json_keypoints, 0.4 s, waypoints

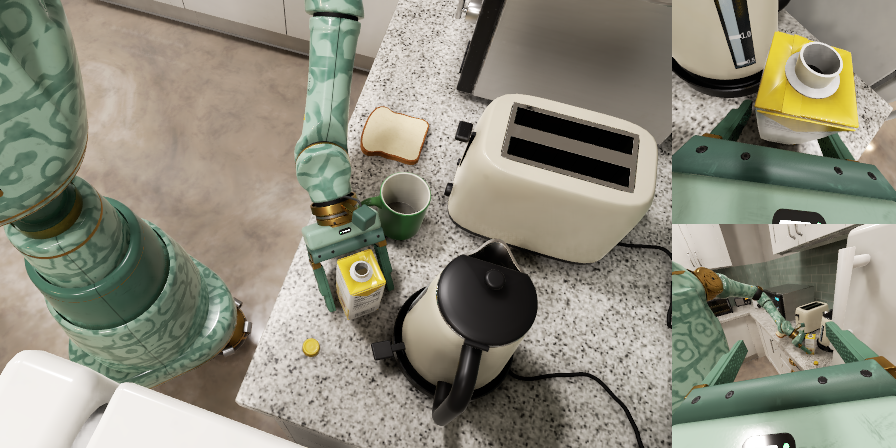R 440 -38 417, -29 96 -7, 95 29 9, 110. L 429 425 36, 76 -7 -65, -9 -100 0, 85. Camera 660 262 816, -40 21 -89, 44 90 1
{"right": {"points": [474.4, -153.1, 424.8, 378.1, -57.4, 410.7, 501.9, -19.5, 422.4]}, "left": {"points": [338.1, 433.4, 114.0, 424.3, 372.7, 36.4, 434.1, 477.3, 36.4]}}

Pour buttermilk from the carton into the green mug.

{"right": {"points": [474.4, -153.0, 424.9, 378.1, -57.3, 410.7, 501.9, -19.3, 422.5]}, "left": {"points": [337.5, 433.4, 114.5, 425.4, 389.6, 36.8, 431.9, 460.3, 36.9]}}
